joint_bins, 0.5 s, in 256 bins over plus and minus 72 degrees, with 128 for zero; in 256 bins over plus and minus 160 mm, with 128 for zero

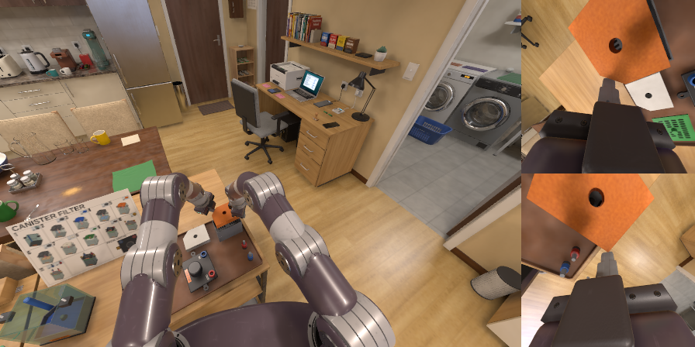R joints -23 78 -16 78 -13 34 -37, 568 2 899, 16 -7 -99, 93 -32 17, 0. L joints -2 75 -14 84 -157 -17 46, 624 149 899, 32 -13 -94, -86 39 -34, 0. Torso joints 807. Base. Camera 26 -6 1687, 71 -11 -69, -14 -99 0

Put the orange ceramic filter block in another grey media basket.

128 128 128 128 128 128 128 0 128 128 128 128 129 128 127 0 128 128 128 128
